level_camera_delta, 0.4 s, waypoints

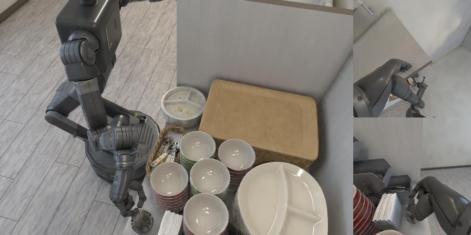R -112 792 273, 49 76 -42, -59 -6 -80, 0, tips 18 37 107, 19 53 108, 7 43 71, -10 40 63, -22 39 57. L -15 541 1017, -49 -6 -87, -87 4 49, 96, tips 15 12 123, 21 -106 124, 4 -106 125, -13 -107 122, -28 -104 102. Camera 983, 0 78 62, 100 0 0

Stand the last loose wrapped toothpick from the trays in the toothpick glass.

R503533501504500500501t500501499i500498499m500500500r500500500l500500501 L500500500
